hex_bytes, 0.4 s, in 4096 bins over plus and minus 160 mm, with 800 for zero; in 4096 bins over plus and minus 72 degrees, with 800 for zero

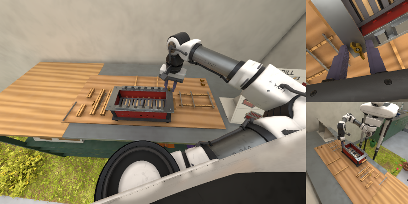R 89 390 387, -1 100 0, -94 -1 35, 30. Base. Head -16 53. Camera 536, 0 80 60, 100 0 0

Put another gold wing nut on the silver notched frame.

6D171865C80D7FC731A3B800800800800800
